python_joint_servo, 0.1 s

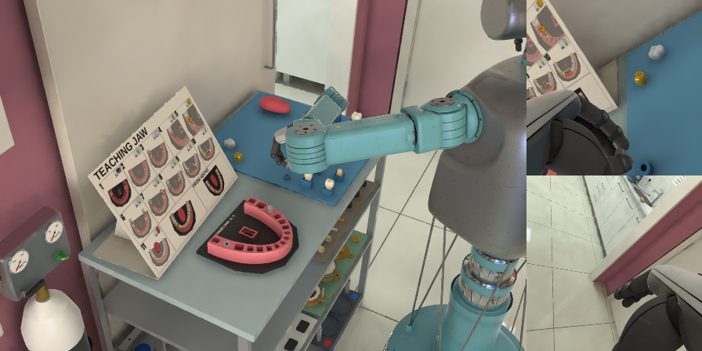R joints 68 74 -28 137 73 -104 61, 400 -330 272, 0 0 -100, 98 -20 0, 96, tips 15 -12 123, 21 106 124, 4 106 125. L joints 80 75 -89 126 43 -94 113, 424 410 74, 0 0 -100, -50 -86 0, 3, tips 16 -39 123, 23 -58 125, 6 -56 124. Torso joints 304. Base. Camera -745 1158 1133, 68 -39 -63, -49 -87 1
right.servo_j([1.182, 1.292, -0.494, 2.383, 1.276, -1.808, 1.065])
right.gripper.move(0.096)
right.move_thumb(0.015, -0.012, 0.123)
right.move_index(0.021, 0.106, 0.124)
right.move_middle(0.004, 0.106, 0.125)
left.servo_j([1.405, 1.314, -1.555, 2.196, 0.755, -1.645, 1.975])
left.gripper.move(0.003)
left.move_thumb(0.016, -0.039, 0.123)
left.move_index(0.023, -0.058, 0.125)
left.move_middle(0.006, -0.056, 0.124)
torso.move(0.304)
base.move(0.000, 0.000, 0.000)

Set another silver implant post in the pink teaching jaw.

left.servo_j([1.461, 1.327, -1.497, 2.219, 0.831, -1.717, 1.921])
left.gripper.move(0.000)
left.move_thumb(0.016, -0.055, 0.116)
left.move_index(0.022, -0.046, 0.120)
left.move_middle(0.006, -0.048, 0.120)
